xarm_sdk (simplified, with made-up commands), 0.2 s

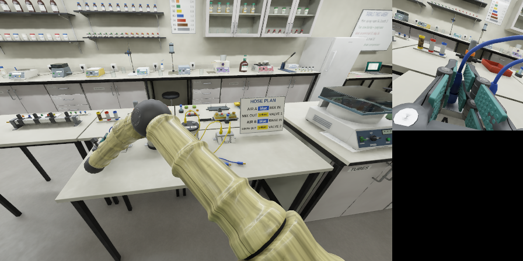R 1010 201 86, 99 -17 -1, -17 -99 0, 14. Base. Head -20 32. Camera 135 -31 600, 79 -30 -53, -35 -94 0
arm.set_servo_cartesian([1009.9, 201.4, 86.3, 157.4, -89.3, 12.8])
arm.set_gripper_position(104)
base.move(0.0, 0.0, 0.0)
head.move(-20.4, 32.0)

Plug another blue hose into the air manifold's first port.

arm.set_servo_cartesian([1010.5, 202.2, 86.0, 162.4, -89.4, 7.9])
arm.set_gripper_position(242)
base.move(-0.1, 0.0, 0.0)
head.move(-20.3, 32.1)
